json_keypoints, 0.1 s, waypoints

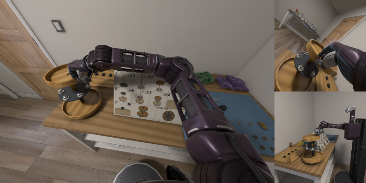R 518 142 274, 25 36 -90, 52 74 44, 0, tips 14 36 103, 18 48 105, 3 45 105, -10 42 103, -22 43 91. Base. Head -16 46. Camera 129 -23 529, 67 -19 -72, -28 -96 0
{"arm": {"points": [488.4, 98.9, 381.5, 512.8, 134.8, 269.1, 523.1, 149.5, 277.9], "thumb": [13.8, 35.9, 103.2], "index": [17.7, 48.1, 105.2], "middle": [2.5, 44.7, 104.5], "ring": [-10.3, 42.0, 102.5], "little": [-22.1, 43.0, 91.2]}, "base": [0.0, 0.0, 0.000], "head": [-0.279, 0.800]}

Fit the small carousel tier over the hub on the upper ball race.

{"arm": {"points": [487.8, 111.6, 363.1, 510.8, 148.3, 250.7, 520.6, 163.4, 259.5], "thumb": [7.8, 61.2, 89.0], "index": [16.1, 27.6, 94.5], "middle": [4.5, 34.7, 99.5], "ring": [-9.6, 37.6, 100.0], "little": [-22.5, 42.4, 91.3]}, "base": [0.0, -0.1, 0.000], "head": [-0.282, 0.800]}
